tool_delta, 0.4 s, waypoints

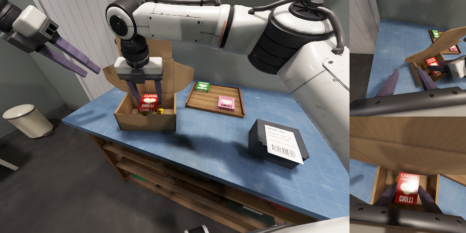R -100 257 390, 1 96 27, 100 0 -2, 72. L -298 148 407, 38 82 43, 92 -28 -28, 62. Base. Head -13 41. Camera 352, 0 66 75, 100 0 0

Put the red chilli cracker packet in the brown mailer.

R490496552501500500496 L500500500 B500500500
